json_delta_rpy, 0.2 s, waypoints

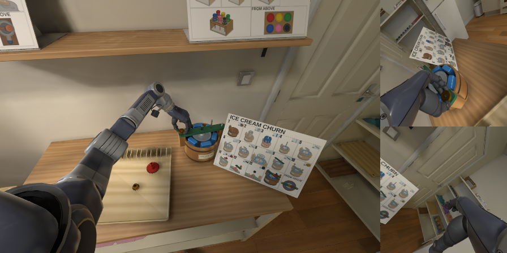R 357 -402 1279, 26 -33 -91, 89 -29 36, 96, tips 15 -12 123, 21 106 124, 4 106 125, -13 107 122, -28 104 102. L 622 213 1049, 0 1 -100, -14 99 1, 21, tips 13 -28 124, 24 -65 126, 6 -64 125, -10 -41 57, -21 -40 52. Base. Camera 113 21 1598, 69 20 -69, 28 -96 0

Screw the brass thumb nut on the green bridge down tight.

{"right": {"position": {"x": -0.2, "y": 0.2, "z": 0.1}, "rotation": {"roll": -0.1, "pitch": 0.1, "yaw": 0.0}}, "left": {"position": {"x": -1.5, "y": -0.7, "z": 0.0}, "rotation": {"roll": -0.4, "pitch": 0.3, "yaw": -5.7}, "grip": 0.07, "thumb": {"thumb_x": 2.0, "thumb_y": -10.1, "thumb_z": -2.5}, "index": {"index_x": -1.6, "index_y": 10.0, "index_z": -3.0}, "middle": {"middle_x": -0.1, "middle_y": 4.9, "middle_z": -1.7}, "ring": {"ring_x": -0.1, "ring_y": -0.8, "ring_z": -1.4}, "little": {"little_x": 0.4, "little_y": -0.1, "little_z": -0.2}}, "base": {"forward": 0.0, "left": 0.1, "turn_left": 0.0}}
